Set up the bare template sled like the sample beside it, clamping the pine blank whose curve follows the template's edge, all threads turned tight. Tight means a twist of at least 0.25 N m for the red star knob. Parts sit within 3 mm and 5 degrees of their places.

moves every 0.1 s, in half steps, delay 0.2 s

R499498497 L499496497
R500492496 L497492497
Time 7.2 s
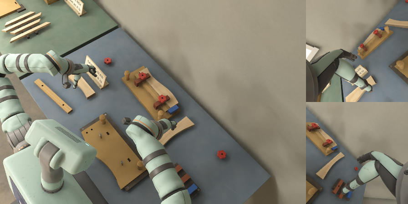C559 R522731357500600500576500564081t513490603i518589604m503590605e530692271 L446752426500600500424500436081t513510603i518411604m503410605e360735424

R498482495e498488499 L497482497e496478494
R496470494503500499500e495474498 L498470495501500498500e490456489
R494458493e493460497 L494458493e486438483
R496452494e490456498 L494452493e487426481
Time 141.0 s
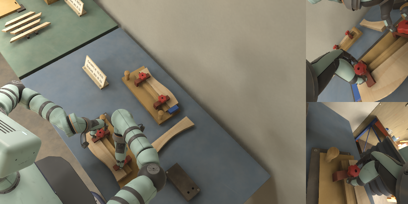C559 R486792354499600500486500401028t513511605i512567605m505537562e513724316 L461791385500600499424500434027t513488604i513433605m506464562e378750408

Rt500505500i500495500 L499496497500502500500t500495500i500505500
R499496497500504500500 L499496497500504500500
R499496497500506500500t500505500i500495500 L499498497500506500500t500495500i500506500
R499498497500506500500t500501500i500499500 L499498497502508501500t499500500i500502500
R499498497500510500500t501508499i501492499m500500499 L500498496502512501500t500493499i501509498m500500499
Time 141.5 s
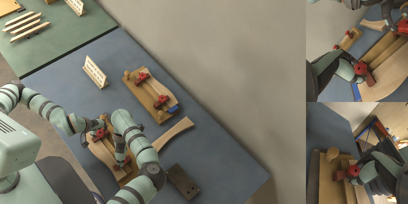C559 R486792354500600500484500401024t513514605i512564605m505537562e513724316 L461791386500600499424500436023t513486604i512435606m506464562e378750409

R499496497500520500500t502516497i502484497m500500497 L500498496500522500500t500485497i502517496m500500497
R499498497500538500500t502521495i502479495 L499498497498542499500t501480495i503521494
R499498497500558500500i502480495m500500497 L499496497500564500500m500500497
R500496496502580501500t502521495i502479494m500500497 L498498495500588500500t501480496i503521495m500500497
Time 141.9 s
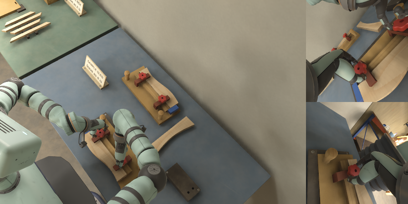C559 R486792355500600499475499403022t512516605i513563605m505537561e514724315 L461792386500600500417500444021t513484604i512437605m506464561e377747411

R500498496502596501500 L498498495499606502500
R501498498500596500500m500500497 L498498495497608501500m500500497
R501496498500590500500 L498498495497602501500t503481495e556392542
R501496498500584500500 L498496499498592499500
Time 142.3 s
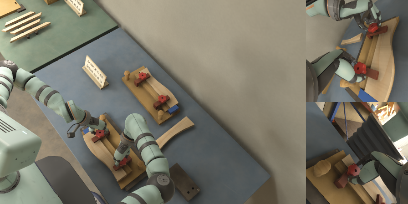C559 R486792354500600500420500440021t513516605i512562605m505537557e523727303 L460792385499600501401499515020t511483604i512437605m506464557e377724423

R501498498502578501500m500500498 L501498503500582500500t505481495m500500498
R501498498502574501500 L500498500500580500500
R501498498500582500500 L499496497500594500500
R501498498500596500500t501520495m500501499 L499498497498608499500m500499498
